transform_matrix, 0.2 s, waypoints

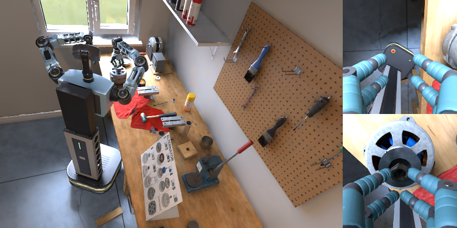R 490 -6 166, 0 0 -100, -10 -99 0, 19, tips 18 -18 130, 19 18 131, -19 8 127, -19 -9 128. L 398 181 200, 2 2 -100, 51 -86 -1, 36, tips 19 26 131, 19 -26 131, -19 -26 131, -19 25 131. Base. Camera -919 -617 1281, 69 3 -72, 24 -95 19
right matrix: 0.995 -0.101 -0.003 0.490 -0.101 -0.995 0.001 -0.006 -0.003 -0.001 -1.000 0.166; gripper: 0.019; thumb: 0.018 -0.018 0.130; index: 0.019 0.018 0.131; middle: -0.019 0.008 0.127; ring: -0.019 -0.009 0.128
left matrix: 0.860 0.509 0.018 0.398 0.509 -0.861 0.016 0.181 0.023 -0.005 -1.000 0.200; gripper: 0.036; thumb: 0.019 0.026 0.131; index: 0.019 -0.026 0.131; middle: -0.019 -0.026 0.131; ring: -0.019 0.025 0.131
base: 0.000 0.000 0.000

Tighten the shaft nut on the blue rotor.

right matrix: 0.980 -0.198 -0.004 0.489 -0.198 -0.980 0.003 -0.003 -0.004 -0.002 -1.000 0.166; gripper: 0.005; thumb: 0.018 -0.013 0.129; index: 0.019 0.008 0.128; middle: -0.019 0.009 0.128; ring: -0.019 -0.010 0.128
left matrix: 0.861 0.509 0.018 0.398 0.509 -0.861 0.017 0.181 0.024 -0.006 -1.000 0.200; middle: -0.019 -0.025 0.131; ring: -0.019 0.025 0.130
